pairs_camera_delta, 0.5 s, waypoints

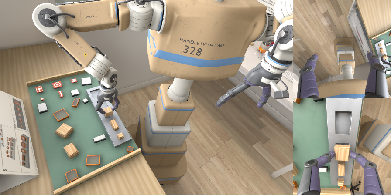R -188 63 861, -15 66 74, 85 -30 44, 33, tips 0 -25 145, 0 25 146. L 301 19 562, -15 66 74, -98 -3 -17, 126, tips 0 75 146, 0 -74 147. Base. Camera 767, 15 -66 -74

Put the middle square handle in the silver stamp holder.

R: position x=-1 y=+4 z=+3 rotation rx=-0.3 ry=-0.1 rz=-0.2 grip=-14 thumb thumb_x=+0 thumb_y=+25 thumb_z=-10 index index_x=+0 index_y=-36 index_z=-17 | L: position x=+0 y=+0 z=+0 | base forward=+0 left=+0 turn_left=+0.0
